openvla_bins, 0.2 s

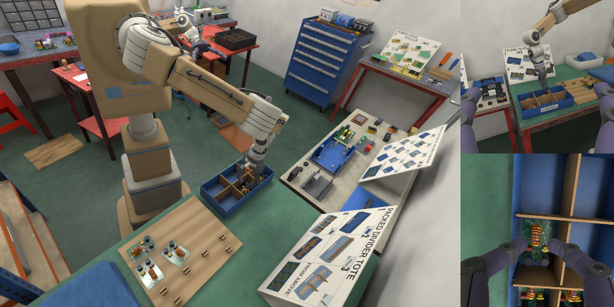R 60 120 913, -24 77 60, -72 -55 41, 22, tips 0 -20 146, 0 19 146. L -91 -428 1009, 42 72 -55, -90 24 -37, 126, tips 0 75 146, 0 -74 147. Base. Camera 812, 12 -70 -71

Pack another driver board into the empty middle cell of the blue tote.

111 137 104 135 102 98 52 128 127 128 128 129 127 128 128 128 128 128 128 255 128 128 128 128 128 128 128 128 128
